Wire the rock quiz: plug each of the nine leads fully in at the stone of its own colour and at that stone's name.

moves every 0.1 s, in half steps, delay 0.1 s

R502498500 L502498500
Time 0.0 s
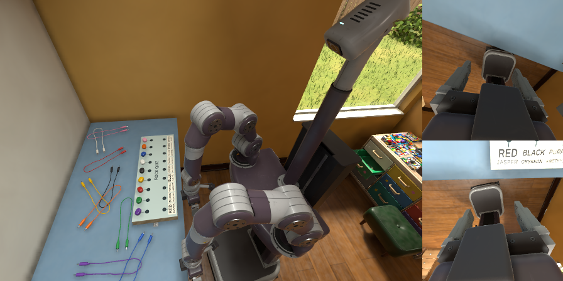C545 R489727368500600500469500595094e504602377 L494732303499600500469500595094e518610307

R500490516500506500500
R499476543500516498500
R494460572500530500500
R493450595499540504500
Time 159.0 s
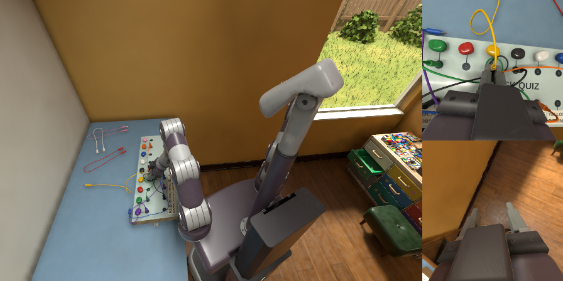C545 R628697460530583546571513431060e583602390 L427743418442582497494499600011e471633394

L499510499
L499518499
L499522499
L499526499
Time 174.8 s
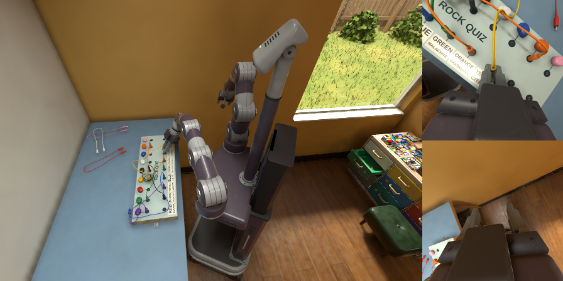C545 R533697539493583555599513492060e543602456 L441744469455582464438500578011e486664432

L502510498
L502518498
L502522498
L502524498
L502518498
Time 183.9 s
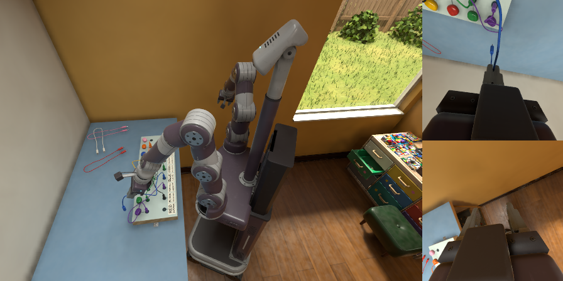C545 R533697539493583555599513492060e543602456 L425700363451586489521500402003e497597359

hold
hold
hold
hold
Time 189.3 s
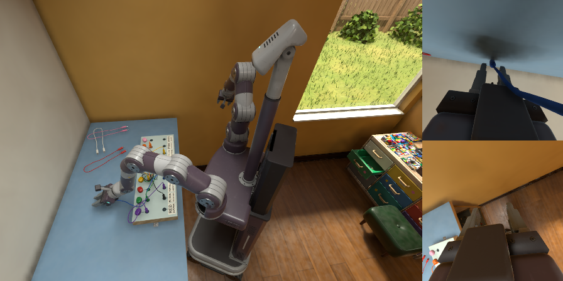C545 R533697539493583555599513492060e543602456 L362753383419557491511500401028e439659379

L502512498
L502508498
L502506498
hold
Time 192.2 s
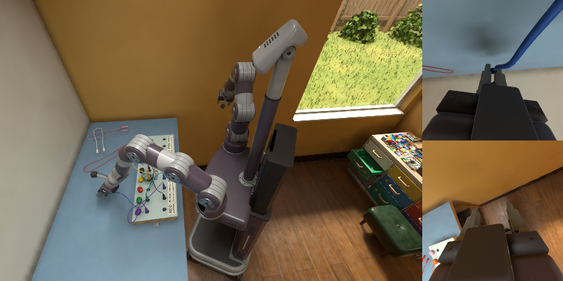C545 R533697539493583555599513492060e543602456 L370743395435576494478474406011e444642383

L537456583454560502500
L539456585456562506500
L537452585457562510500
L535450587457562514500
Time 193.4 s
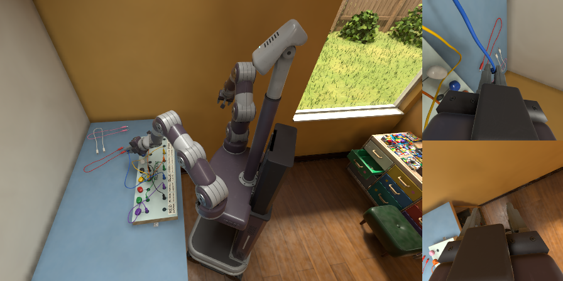C545 R533697539493583555599513492060e543602456 L394723456418554520455418537011e468637411

L555482582448546528500
L559486553444542523500
L562490519437538515500
L562494493433534510500
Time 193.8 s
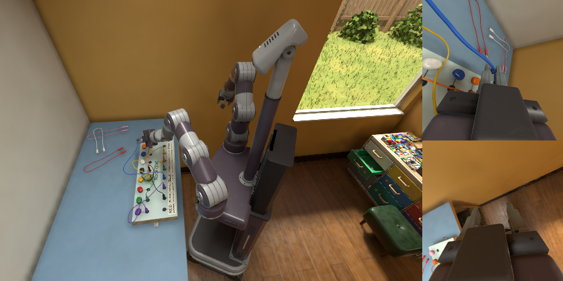C545 R533697539493583555599513492060e543602456 L406721468416549524486438577011e476638417

L559502481430530506500
L552516480430528502500
L539544487436524499500
L527572492446520496500
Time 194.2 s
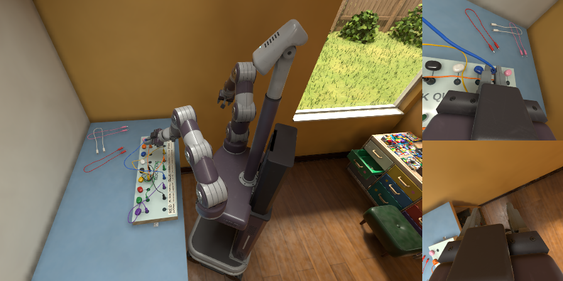C545 R533697539493583555599513492060e543602456 L416723466419556517504476597011e481635418

L514574495463512495500
L506558498480506496500
L502530498492502497500
hold
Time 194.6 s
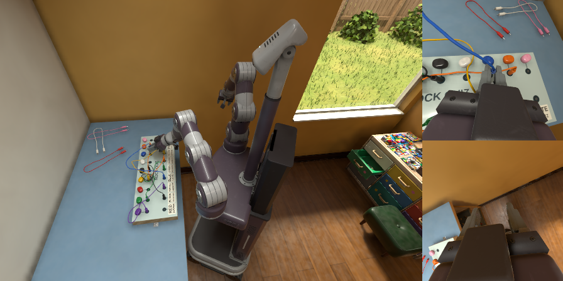C545 R533697539493583555599513492060e543602456 L418737465422561508511500599011e481645424

hold
hold
hold
hold
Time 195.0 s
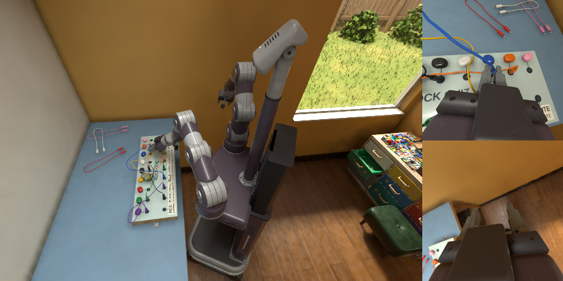C545 R533697539493583555599513492060e543602456 L419737465422562509511500599011e481645424

hold
hold
hold
hold
L502476498499500492500
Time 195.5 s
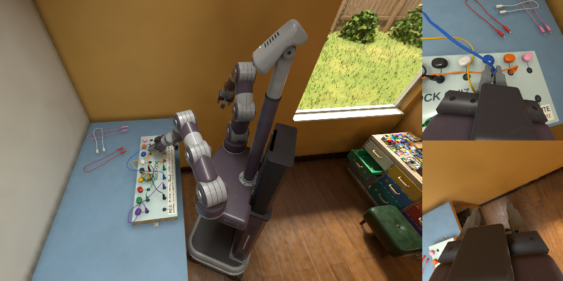C545 R533697539493583555599513492060e543602456 L419737465422562509511500599011e481645424

L504454498499500484500
L510442499498500478500
L518448499498500478500
L526468502498500478500
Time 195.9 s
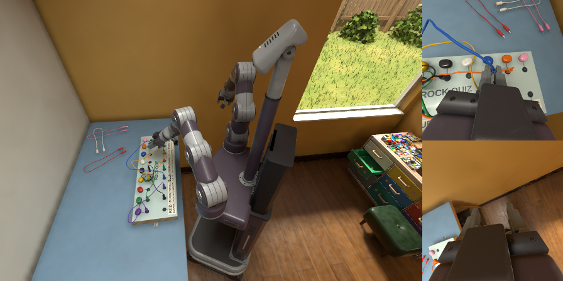C545 R533697539493583555599513492060e543602456 L421728465431572508511500599011e481635419

L528494504498500480500
L520526502499500486500
L510548499
L502556498
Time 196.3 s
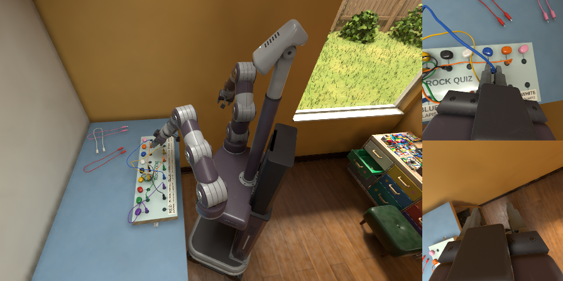C545 R533697539493583555599513492060e543602456 L425730466438578507511500599011e482634418

L498552498
L492536497
L488518495
L481506494
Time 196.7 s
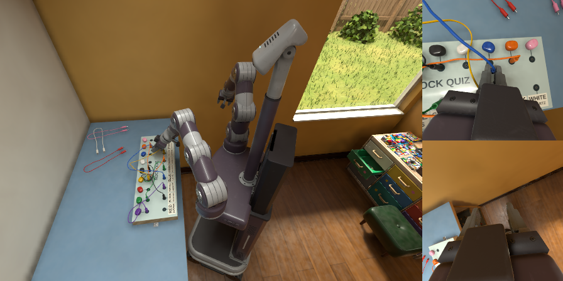C545 R533697539493583555599513492060e543602456 L423740466438578507511500599011e479642421

L477502494
L477498494
L480496496
hold
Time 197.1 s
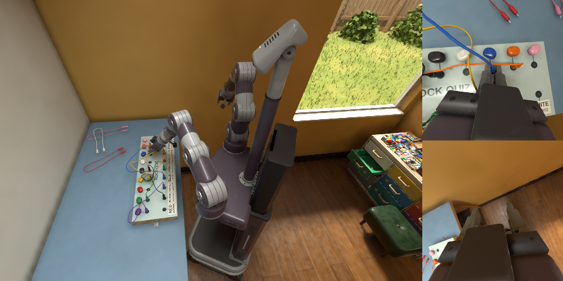C545 R533697539493583555599513492060e543602456 L418740465438578507511500599011e476643421

L502494498
hold
hold
hold
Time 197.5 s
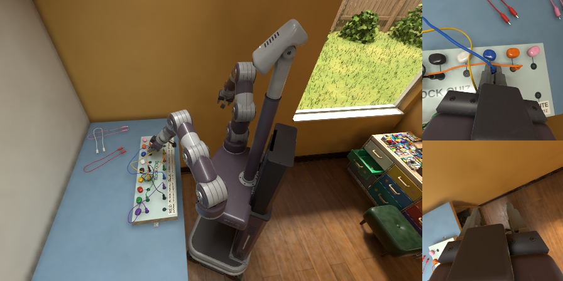C545 R533697539493583555599513492060e543602456 L418740465438578507511500599011e476643421

hold
L502500498
L502504496
L502508496
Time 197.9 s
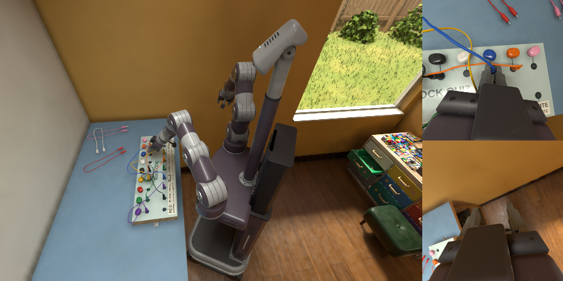C545 R533697539493583555599513492060e543602456 L418740465438578507511500599011e476643421

L502510498
L502508498
L502508498
hold
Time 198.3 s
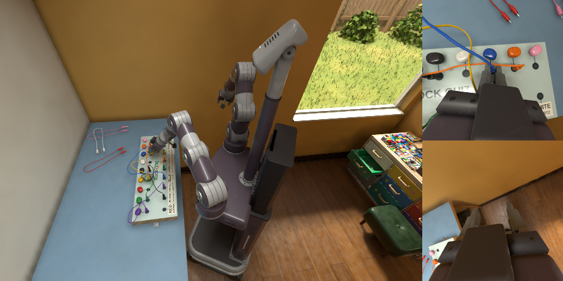C545 R533697539493583555599513492060e543602456 L418742465438578507511500599011e476644421

hold
hold
hold
L504510498
L502518498
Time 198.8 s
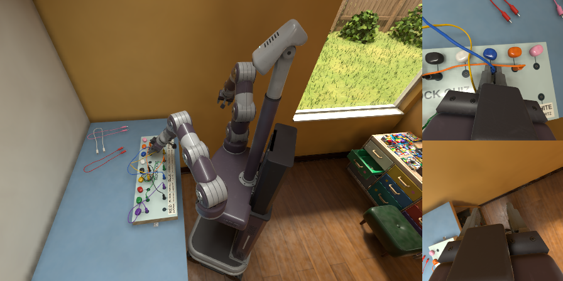C545 R533697539493583555599513492060e543602456 L418743465438578507511500599011e476645422

L502522498
L504526498
hold
hold
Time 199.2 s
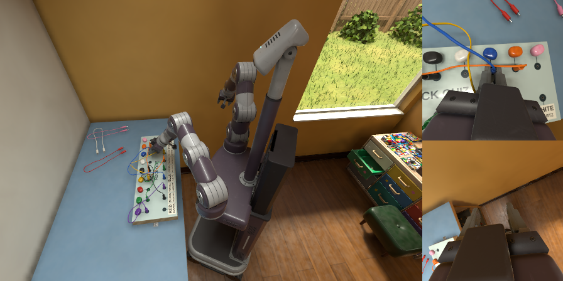C545 R533697539493583555599513492060e543602456 L418744465436577507511500599011e476647422

hold
L502518498497500490500
L500514498497502484500
L500512498499502486500
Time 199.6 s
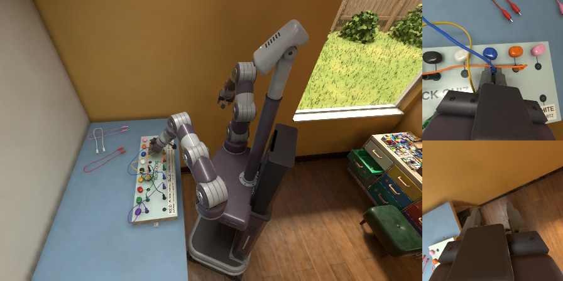C545 R533697539493583555599513492060e543602456 L418745465440580506511501599011e475647422

L502508498501500492500
L504504498502500502500
L506504498501500510500
L506504498501500514500
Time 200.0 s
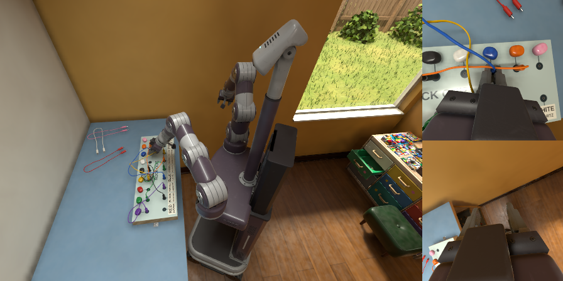C545 R533697539493583555599513492060e543602456 L418745465439579506511500599011e475647422

L506506498503500512500
L506506498503502510500
hold
L504506498500500494500
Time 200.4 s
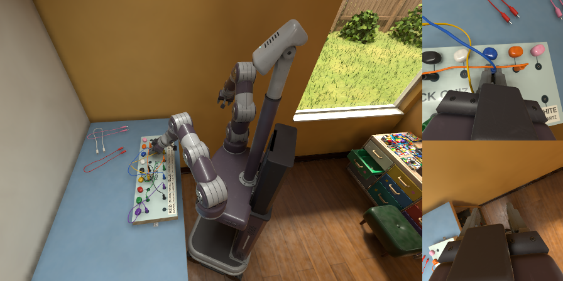C545 R533697539493583555599513492060e543602456 L418745465433574508511500599011e477648423

L504506498499500486500
hold
hold
hold
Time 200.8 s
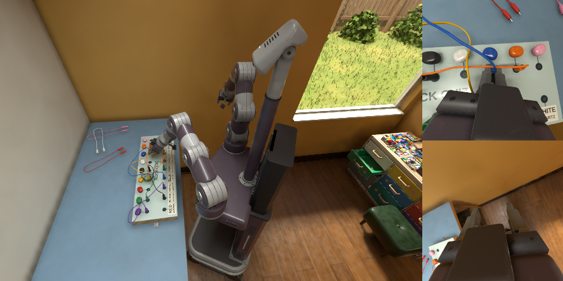C545 R533697539493583555599513492060e543602456 L418745465437577507511500599011e476647422

L506504498500500496500
hold
hold
L506510498
